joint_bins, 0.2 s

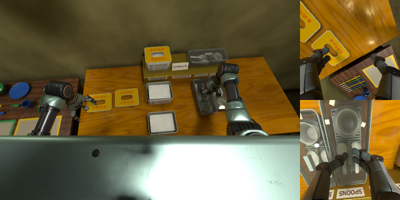R joints 17 18 71 20 -90 -100, 499 -362 92, -1 5 -100, -8 100 5, 7, tips 0 -12 145, 12 12 147, -12 12 146. L joints -11 31 111 30 -97 -22, 365 361 147, 0 0 -100, -84 54 0, 102, tips 0 60 145, 12 -59 147, -12 -58 147. Torso joints 945. Base. Head 0 65. Camera 114 0 834, 42 0 -91, 0 -100 0

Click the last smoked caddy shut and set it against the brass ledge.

135 127 115 126 133 124 0 128 128 128 128 128 128 128 128 128 128 128 128 128 128 128 207 128 128 128 128 128 128 128 128 128 128 128 128 128 128 128
